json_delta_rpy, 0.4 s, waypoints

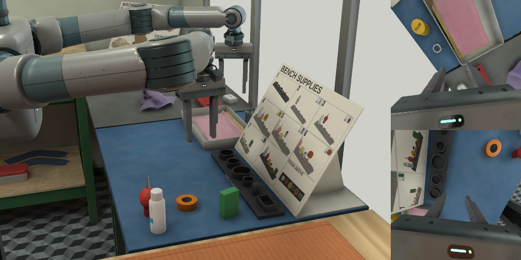R 568 -151 109, 1 0 -100, -99 -15 -1, 60. L 778 247 101, 0 -1 -100, -95 31 0, 68. Base. Camera 288 -1399 656, 19 90 -38, 98 -21 -2

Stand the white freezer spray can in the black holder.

{"right": {"position": {"x": -74.5, "y": -90.6, "z": 13.9}, "rotation": {"roll": -0.1, "pitch": 0.4, "yaw": 2.0}}, "left": {"position": {"x": 0.0, "y": 0.1, "z": -0.2}}}
